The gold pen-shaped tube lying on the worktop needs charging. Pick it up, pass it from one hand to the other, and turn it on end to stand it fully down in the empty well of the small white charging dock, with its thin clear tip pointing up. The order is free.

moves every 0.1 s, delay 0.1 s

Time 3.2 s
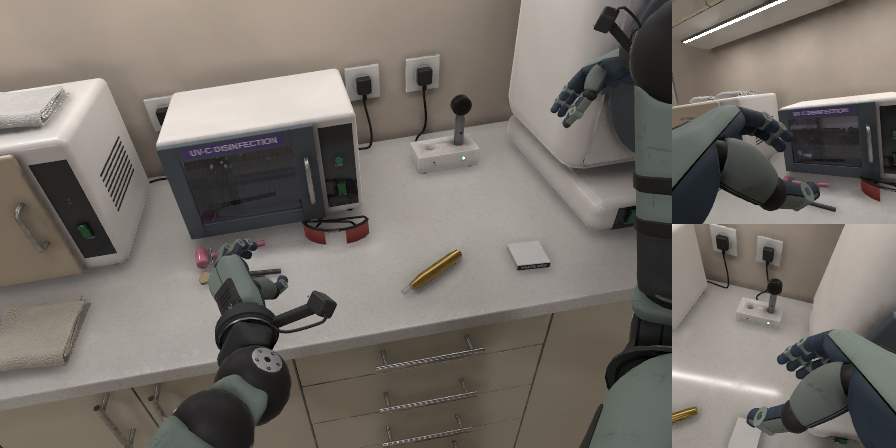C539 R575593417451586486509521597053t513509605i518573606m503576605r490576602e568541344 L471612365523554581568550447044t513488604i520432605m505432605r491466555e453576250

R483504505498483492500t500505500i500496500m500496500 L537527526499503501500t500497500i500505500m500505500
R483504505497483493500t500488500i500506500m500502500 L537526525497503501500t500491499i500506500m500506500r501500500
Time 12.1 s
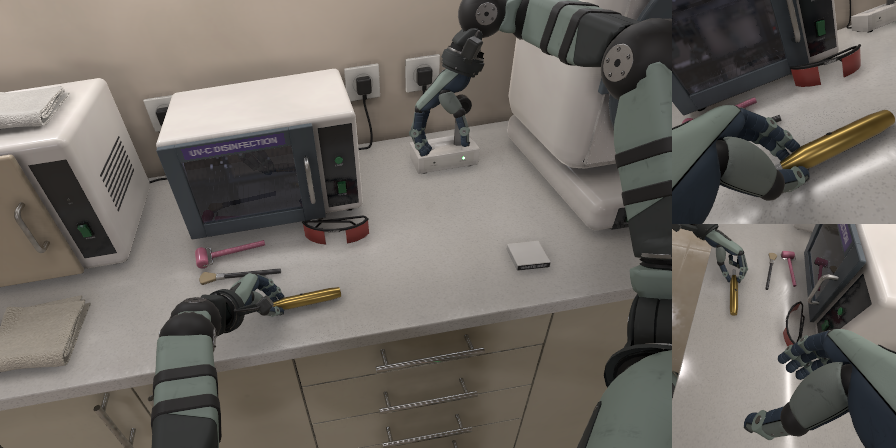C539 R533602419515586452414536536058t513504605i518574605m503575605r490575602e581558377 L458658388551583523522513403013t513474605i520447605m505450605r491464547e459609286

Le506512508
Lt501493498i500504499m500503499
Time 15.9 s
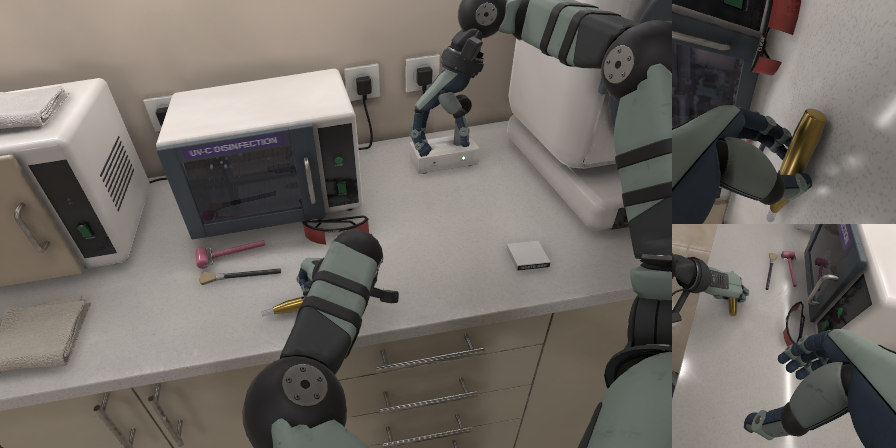C539 R533602419515586452414536536058t513504605i518574605m503575605r490575602e581558377 L473659391460592500523510403021t511479605i520445605m506446606r491466555e481598304

Lt501500500i500506500m500501499
Lt501496499i500502499m500503498
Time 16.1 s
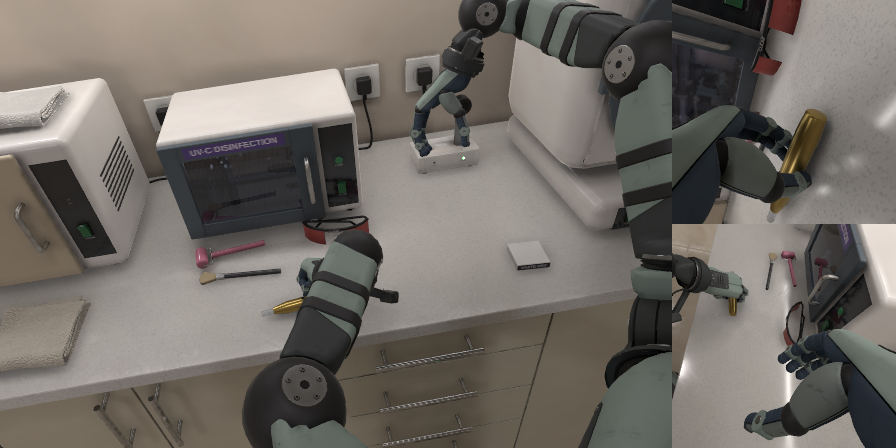C539 R533602419515586452414536536058t513504605i518574605m503575605r490575602e581558377 L473659391460592500523510403018t511479605i520448606m506448606r491466555e481598304

Lt502490497i499503498m499505497r500500499
Lt503483495i499505497m499508497r500500497
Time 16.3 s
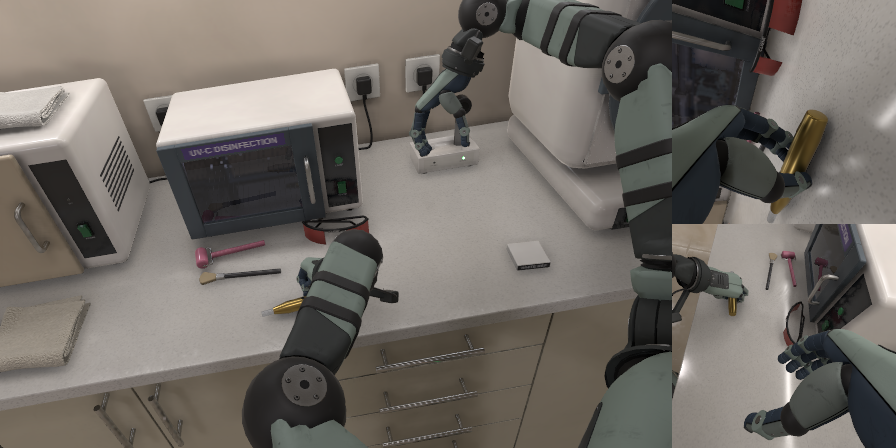C539 R533602419515586452414536536058t513504605i518574605m503575605r490575602e581558377 L473659391460592500523510403019t511479605i520448606m506448605r491466555e481598304

R499499497 L500499498t503481495i499506498m499508497
R495499496502498501500 L500492498501500501500t503483495i499507498
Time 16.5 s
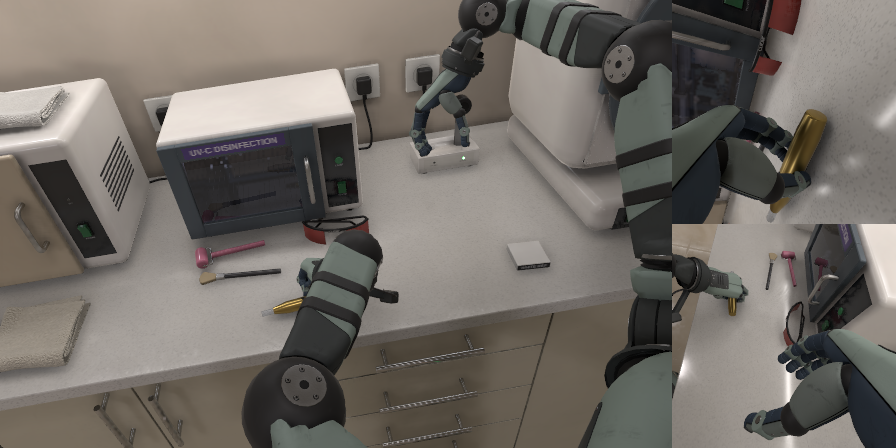C539 R532602419515586452414536536058t513504605i518574605m503575605r490575602e581558377 L473659391460592500523510403017t512477604i520448605m505448605r491466553e481598304

R489498493504496502500 L500484498502502502500t502486496i499506498r500500498
R482497490506494504500 L501477498503507505500t501489497i499506498m500507497r500500498
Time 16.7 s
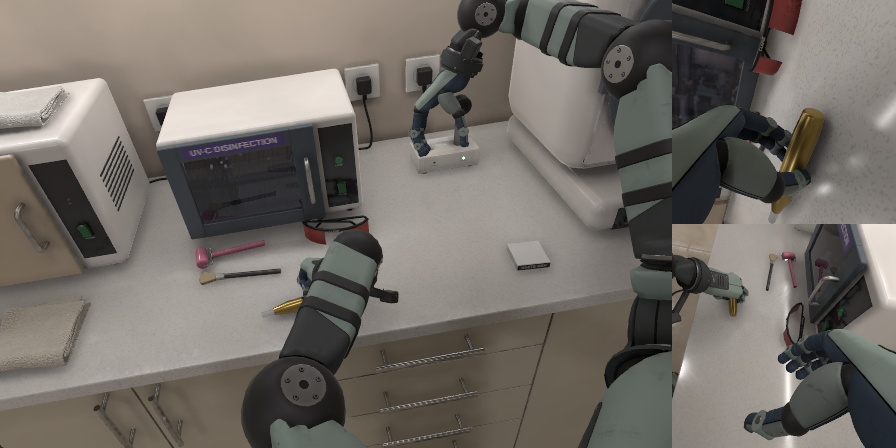C539 R531602419515587453413534535058t513504605i518574605m503575605r490575602e579557375 L473657391459591501522511403017t512477604i520448605m505448605r491466552e480596303

R477496488508492505500e482489487 L501473497504511508500r500500498
R475497487509490506500e481489485 L500477496505513510500i499505499m500506498r500500498
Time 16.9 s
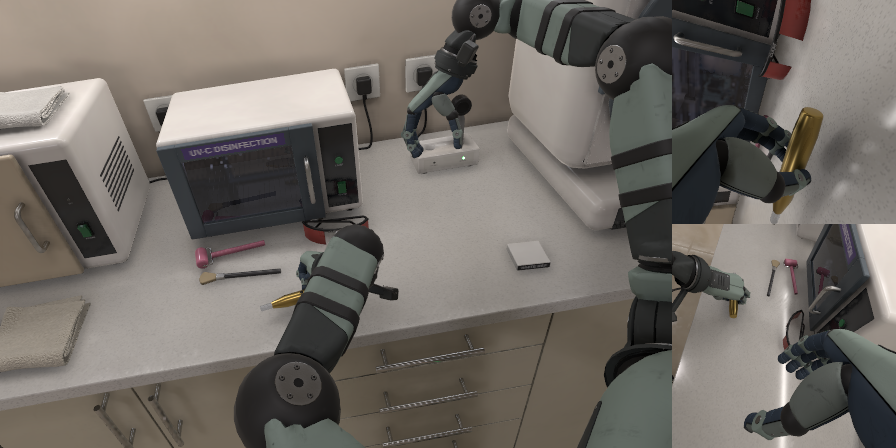C539 R527602417515590458410530532058t513504605i518574605m503575605r490575602e575554372 L473652391455589506515514402017t512477604i520448605m505448605r491466551e478592301

R476497488509490506500e482493486 L500484496505513511500t500488497r500499498
R476497489509491506500e481495488 L500489497506513512500
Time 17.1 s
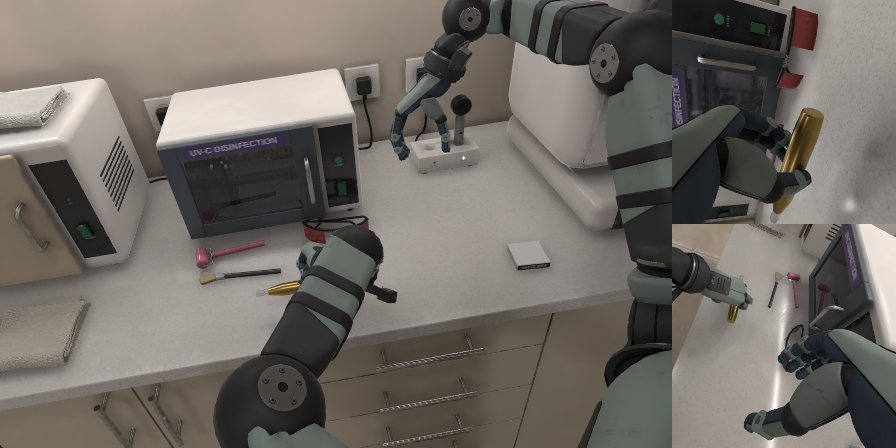C539 R521601414513593466407524527058t513504605i518574605m503575605r490575602e572552368 L473648391450585513504518402017t512477604i520448605m505448605r491466550e475589298

R476497489509490506500 L500490499506514512500
R476497488509490505500 L499490498506514511500r500499498e485496487
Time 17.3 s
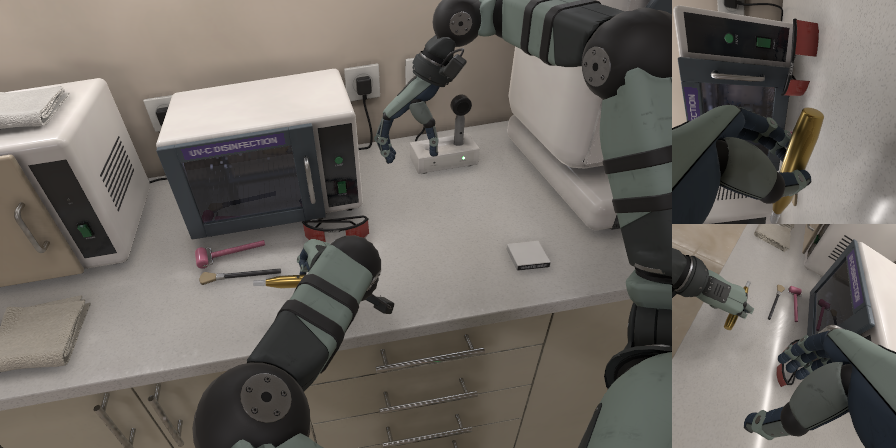C539 R516601412511596473404518522058t513504605i518574605m503575605r490575602e568550365 L473645391444579522492522403017t512477604i520448605m505448606r491466549e473587295

R476497488509490505500 L499490497506514511500
R476497488509490505500 L499490497506514511500
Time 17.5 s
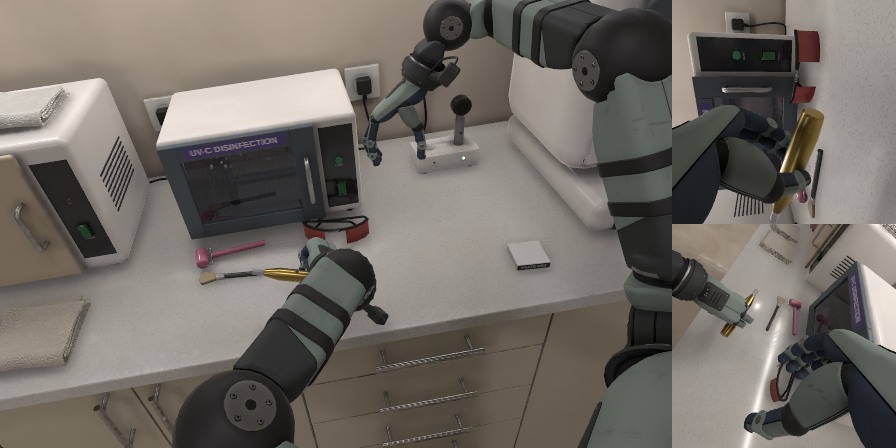C539 R509601410509598482402511514058t513504605i518574605m503575605r490575602e564549362 L472643391439572534477525406017t512477604i520448605m505448606r491465548e470586291

R478497488508490505500 L499490498506513511500
R478497489508490505500 L498491498506513512500
